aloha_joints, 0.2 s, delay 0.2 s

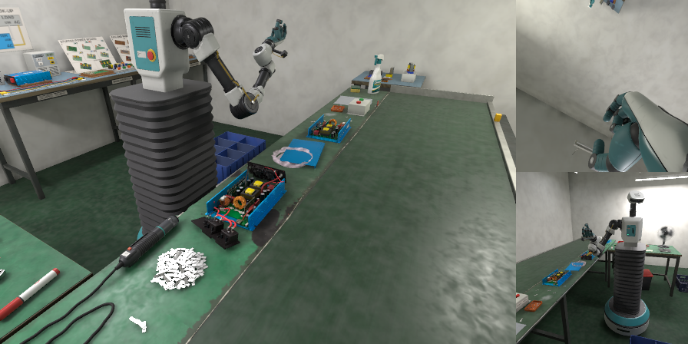R joints 12 28 112 -79 -10 -69, 515 -302 498, 37 -5 93, 93 7 -37, 18, tips 17 23 106, 17 70 108, 6 43 75, -10 40 66, -21 39 60. Torso joints 330. Base. Camera -948 -1048 556, 75 46 -48, 52 -85 0
[0.209, 0.497, 1.950, -1.385, -0.181, -1.210, 0.19, 0.017, 0.023, 0.106, 0.017, 0.070, 0.108, 0.006, 0.043, 0.075, -0.010, 0.040, 0.066, -0.021, 0.039, 0.060, 0.330, 0.000, 0.000, 0.000]

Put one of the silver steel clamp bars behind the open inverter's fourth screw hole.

[0.209, 0.497, 1.912, -1.382, -0.376, -0.955, 0.19, 0.017, 0.023, 0.106, 0.017, 0.070, 0.107, 0.006, 0.043, 0.074, -0.010, 0.040, 0.065, -0.021, 0.039, 0.060, 0.330, 0.000, 0.000, 0.000]
